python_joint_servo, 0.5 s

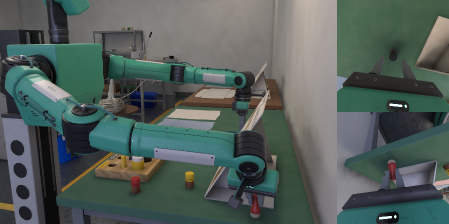R joints 74 31 -73 40 -71 76 -78, 804 -291 846, 10 56 -82, -99 17 0, 15. L joints 80 36 -80 68 81 -90 31, 731 296 878, 0 0 -100, -1 -100 0, 51. Torso joints 587. Base. Camera 803 -1066 1250, -28 94 -22, 96 28 -2
right.servo_j([1.295, 0.540, -1.274, 0.703, -1.245, 1.322, -1.362])
right.gripper.move(0.015)
left.servo_j([1.393, 0.632, -1.403, 1.188, 1.413, -1.572, 0.535])
left.gripper.move(0.051)
torso.move(0.587)
base.move(0.000, 0.000, 0.000)

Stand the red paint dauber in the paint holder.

right.servo_j([1.307, 0.551, -1.271, 0.714, -1.243, 1.337, -1.353])
right.gripper.move(0.010)
left.gripper.move(0.061)
